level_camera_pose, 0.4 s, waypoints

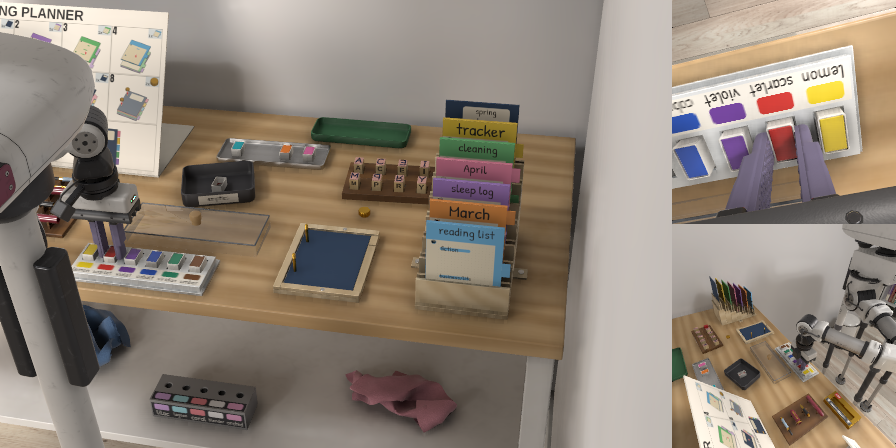R -405 945 1271, 1 100 0, -98 0 22, 19. Base. Camera 973, -2 58 81, 100 4 0
R399736568501600500402500522019 B500500500

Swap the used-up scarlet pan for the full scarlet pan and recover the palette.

R399736568500600500402500522029
